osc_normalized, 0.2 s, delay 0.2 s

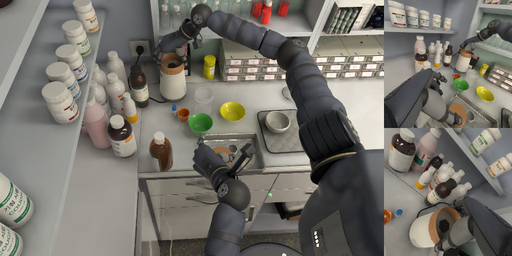R 420 -721 169, 0 -10 -99, 100 0 0, 83, tips 14 -3 125, 21 95 126, 4 96 126, -13 92 122, -28 97 106. L 296 -329 182, -37 -66 -66, -83 55 -9, 60, tips 15 5 125, 15 -98 126, 6 -44 74, -10 -41 66, -21 -39 60. Camera 403 120 884, -5 -60 -80, -100 6 1

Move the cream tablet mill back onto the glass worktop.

[0.000, 0.000, 0.000, 0.000, 0.000, 0.000, -0.76, 0.007, -0.109, -0.013, 0.007, 0.057, -0.006, -0.006, 0.069, 0.000, 0.000, 0.025, 0.000, 0.000, 0.005, -0.008, 0.000, 0.000, 0.000, 0.000, 0.000, 0.000, -0.26, 0.000, 0.000, 0.000, 0.000, 0.000, 0.000, 0.000, 0.000, 0.000, 0.000, 0.000, 0.000, 0.000, 0.000, 0.000]
